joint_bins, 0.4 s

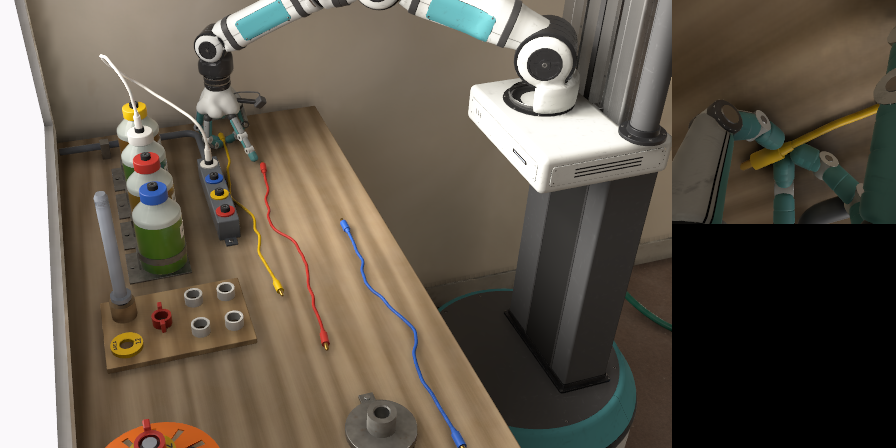R joints 31 64 57 0 59 -39, 662 -364 1, 0 0 -100, 99 13 0, 12, tips 0 -14 134, 112 -36 130, 8 11 134, -9 12 133, -112 -36 130. Torso joints 640. Base. Camera 910 1335 998, -24 -77 -59, -95 30 0

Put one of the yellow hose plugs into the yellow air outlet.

128 128 128 128 128 128 0 128 139 122 120 130 135 124 123 123 134 120 123 136 131 135 128 128 128 128
